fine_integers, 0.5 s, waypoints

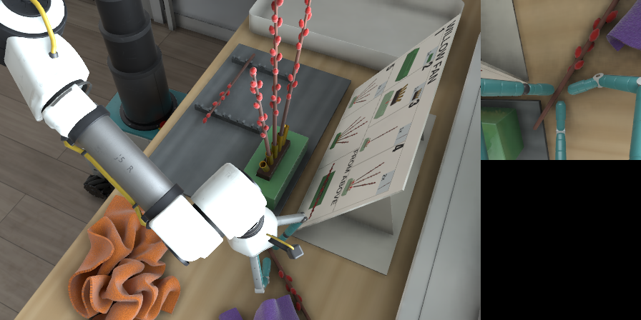R 611 -497 -11, 14 22 -97, -65 -72 -26, 22, tips 0 -17 167, 15 9 167, -15 8 168. Camera 710 -836 788, -24 53 -81, 92 38 -2
61143,-49706,-1093,-26938,10269,-837,2216,0,-1733,16728,1540,904,16749,-1501,850,16785

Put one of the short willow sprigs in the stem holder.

61180,-49634,-1573,-26954,10281,-894,1985,0,-1485,16726,1345,760,16750,-1258,708,16790
